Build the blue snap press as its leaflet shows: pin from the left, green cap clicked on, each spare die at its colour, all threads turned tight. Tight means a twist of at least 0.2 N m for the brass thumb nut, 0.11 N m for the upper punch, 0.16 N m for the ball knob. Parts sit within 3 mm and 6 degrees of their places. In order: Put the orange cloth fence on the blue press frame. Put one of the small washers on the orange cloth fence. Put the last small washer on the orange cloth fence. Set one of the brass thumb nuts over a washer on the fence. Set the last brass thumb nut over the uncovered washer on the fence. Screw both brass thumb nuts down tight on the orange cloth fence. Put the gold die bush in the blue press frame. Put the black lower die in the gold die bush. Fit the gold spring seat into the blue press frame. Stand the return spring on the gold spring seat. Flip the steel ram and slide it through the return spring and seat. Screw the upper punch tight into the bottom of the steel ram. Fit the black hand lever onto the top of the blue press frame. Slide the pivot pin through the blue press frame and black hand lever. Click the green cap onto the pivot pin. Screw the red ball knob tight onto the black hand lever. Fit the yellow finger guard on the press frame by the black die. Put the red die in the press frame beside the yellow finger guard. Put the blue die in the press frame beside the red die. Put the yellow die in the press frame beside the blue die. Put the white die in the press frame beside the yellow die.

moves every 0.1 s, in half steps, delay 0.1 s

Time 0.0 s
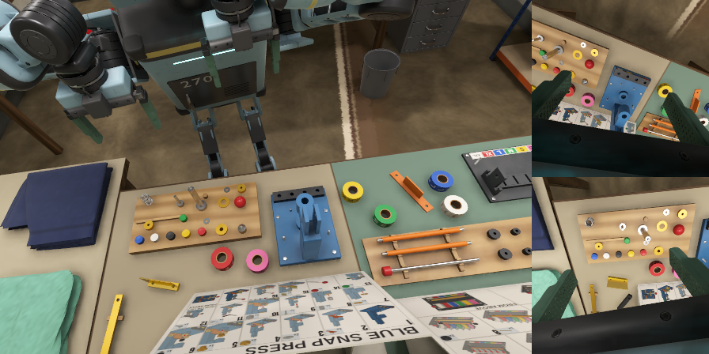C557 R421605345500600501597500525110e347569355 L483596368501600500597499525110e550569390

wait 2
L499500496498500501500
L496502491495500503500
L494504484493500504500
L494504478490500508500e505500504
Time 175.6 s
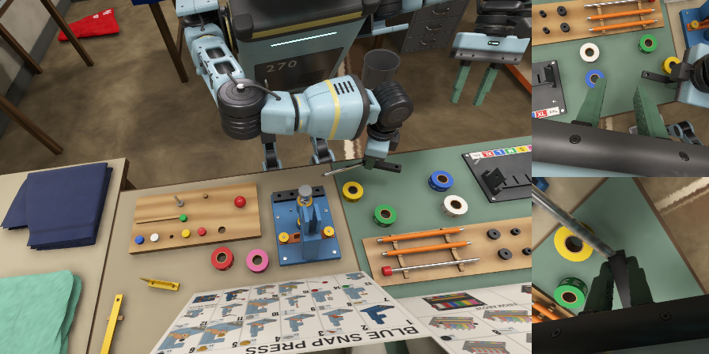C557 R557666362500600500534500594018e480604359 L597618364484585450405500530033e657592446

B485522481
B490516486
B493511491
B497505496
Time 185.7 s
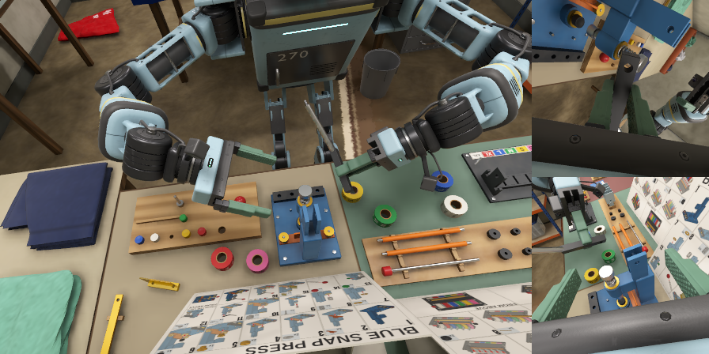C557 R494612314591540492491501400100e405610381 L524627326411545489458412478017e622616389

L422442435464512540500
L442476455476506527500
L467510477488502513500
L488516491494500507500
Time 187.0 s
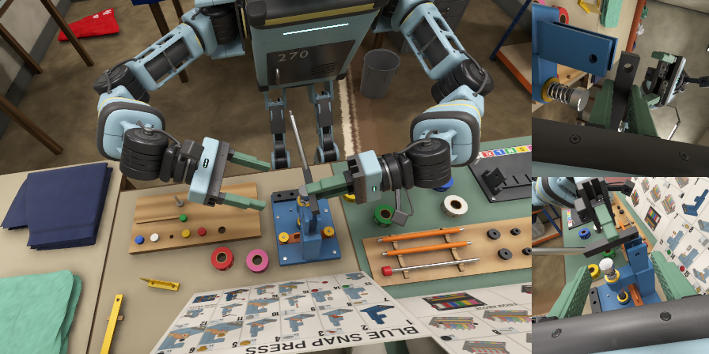C557 R488617316590542491489502401057e398612388 L510625314404523487477403497017e605626384

R410558536502508507500 L498506501
R409560537502510507500 L496502499
R409562537502510507500 L494500498
R409562537502512509500 L494500500499500502500
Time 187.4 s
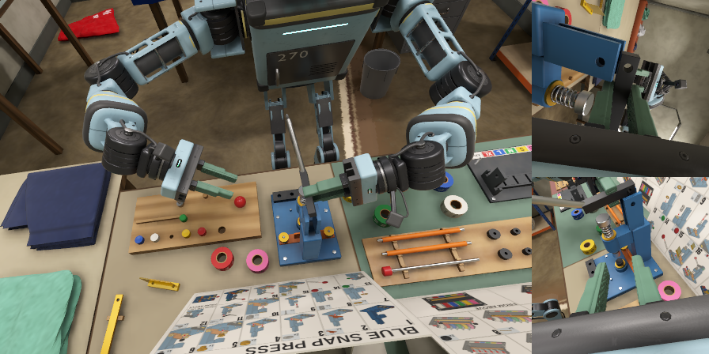C557 R468630324588546484481502402029e386614404 L509627314404523487477403497017e605627384

R409560537502512509500 L496498501499500512500
R409560537502512507500 L498500501500500525500
R407562537504512507500 L500502500498500531500
R408562535502512507500 L500504500496502530500
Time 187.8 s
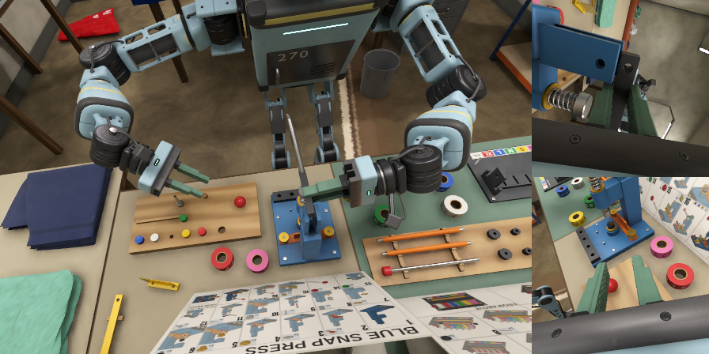C557 R449643332583551477472502404029e378612420 L509627314402512486488401498017e604634386

R407560537502510507500 L500504500499502520500
R409560537502510507500 L499506502
R411564536502510507500
R423564533500508506500
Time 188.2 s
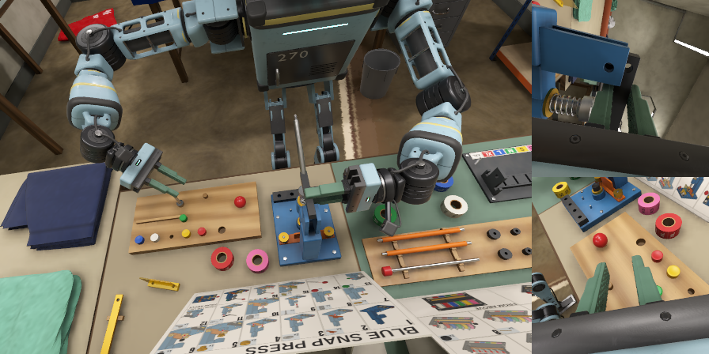C557 R428656340578555471464502407029e375608431 L509628314401500487500400500017e602639387

R449560521 L498500499
R477552510501502502500
R496532501
R500510500
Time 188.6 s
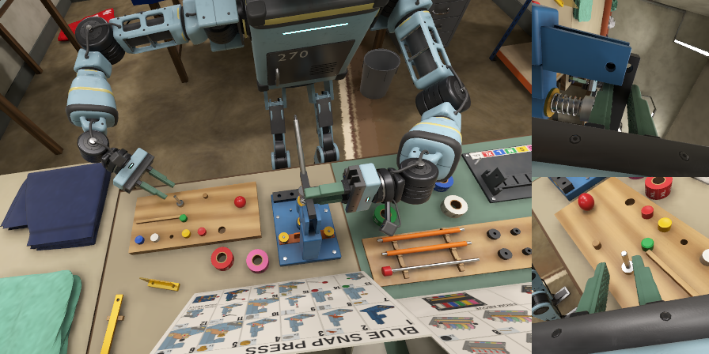C557 R419668343576557469461502408029e375608432 L509628314401500487500400500017e602639387

hold
hold
hold
hold
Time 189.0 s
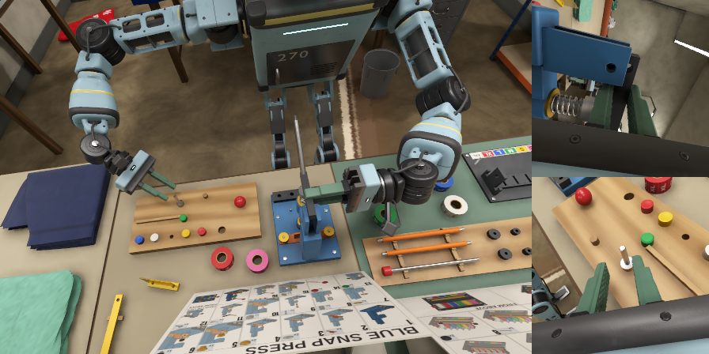C557 R419668343576557469461502408029e375608432 L509628314401500487500400500017e602639387

L499506502
L499514502
L500520500
L500516500
L500508500
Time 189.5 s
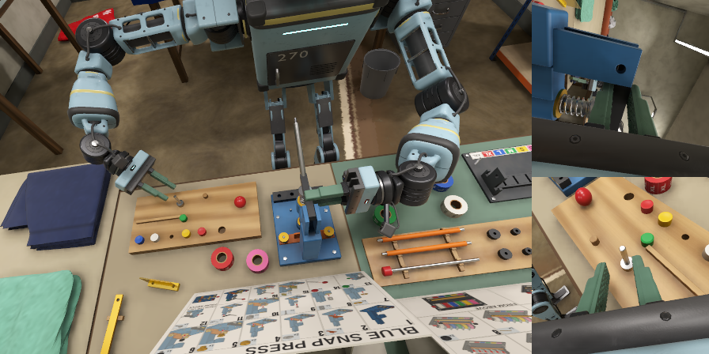C557 R419668343576557469461502408029e375608432 L509631314401500487500400500017e601641388

L500502500500500500510
hold
hold
hold
